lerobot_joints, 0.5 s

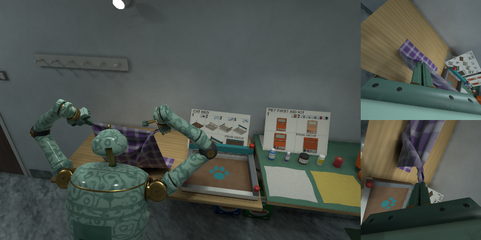R joints 164 51 -61 111 -116 144 -110, 389 -208 1177, 58 21 -78, 58 57 58, 2. L joints 161 48 -55 114 -124 150 45, 387 201 1176, 63 -19 -75, 28 -85 45, 2. Torso joints 95. Base. Camera -599 -469 1834, 85 14 -51, 16 -99 0
{"right_j1.pos": 164.4, "right_j2.pos": 50.6, "right_j3.pos": -61.1, "right_j4.pos": 111.3, "right_j5.pos": -115.9, "right_j6.pos": 144.0, "right_j7.pos": -109.5, "right_grip.pos": 2, "left_j1.pos": 160.7, "left_j2.pos": 48.0, "left_j3.pos": -54.9, "left_j4.pos": 114.1, "left_j5.pos": -124.3, "left_j6.pos": 149.9, "left_j7.pos": 45.1, "left_grip.pos": 2, "t1.pos": 95.0, "forward.pos": 0.0, "left.pos": 0.0, "turn_left.pos": 0.0}

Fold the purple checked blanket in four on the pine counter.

{"right_j1.pos": 159.5, "right_j2.pos": 50.6, "right_j3.pos": -64.5, "right_j4.pos": 117.0, "right_j5.pos": -109.4, "right_j6.pos": 148.1, "right_j7.pos": -109.8, "right_grip.pos": 0, "left_j1.pos": 154.1, "left_j2.pos": 47.5, "left_j3.pos": -58.2, "left_j4.pos": 116.4, "left_j5.pos": -115.5, "left_j6.pos": 155.4, "left_j7.pos": 43.8, "left_grip.pos": 0, "t1.pos": 94.9, "forward.pos": 0.0, "left.pos": 0.0, "turn_left.pos": 0.0}
